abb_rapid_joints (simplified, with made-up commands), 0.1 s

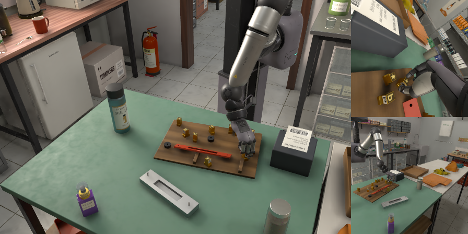R joints 151 23 -63 124 -76 40 46, 297 -474 40, 1 0 -100, 94 -35 1, 14, tips 13 20 105, 13 58 105, 6 36 62, -8 34 56. Torso joints 681. Base. Camera 752 -1101 749, -64 49 -59, 63 77 -5
MoveAbsJ [151.0,22.9,-62.8,123.7,-76.3,39.8,45.5], v10, fine, tool0;
g_MoveTo 14.5;
Set_thumb [12.5,20.2,104.7];
Set_index [12.7,58.4,105.4];
Set_middle [5.6,36.2,61.9];
Set_ring [-8.0,34.0,55.9];
Set_torso [680.8];
Set_base [0.0,0.0,0.0];

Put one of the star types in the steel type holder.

MoveAbsJ [150.7,23.4,-62.6,123.6,-75.7,39.9,44.8], v20, fine, tool0;
g_MoveTo 14.8;
Set_thumb [12.3,20.0,104.8];
Set_index [12.5,58.7,105.5];
Set_ring [-8.0,34.0,56.0];
